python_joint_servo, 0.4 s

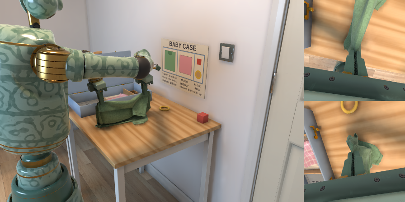R joints 90 9 -88 68 -127 86 36, 592 14 150, 18 19 -97, 1 -98 -19, 4. L joints 80 13 -88 125 113 -131 155, 336 18 149, 18 5 -98, -2 -100 -5, 4. Torso joints 298. Base. Camera -121 -1056 592, 54 76 -36, 81 -58 0
right.servo_j([1.572, 0.149, -1.543, 1.189, -2.209, 1.501, 0.620])
right.gripper.move(0.004)
left.servo_j([1.403, 0.235, -1.534, 2.178, 1.973, -2.295, 2.698])
left.gripper.move(0.004)
torso.move(0.298)
base.move(0.000, 0.000, 0.000)

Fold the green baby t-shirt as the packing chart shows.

right.servo_j([1.474, 0.229, -1.415, 1.252, -2.140, 1.352, 0.605])
right.gripper.move(0.003)
left.servo_j([1.444, 0.244, -1.567, 2.184, 2.014, -2.301, 2.719])
left.gripper.move(0.003)
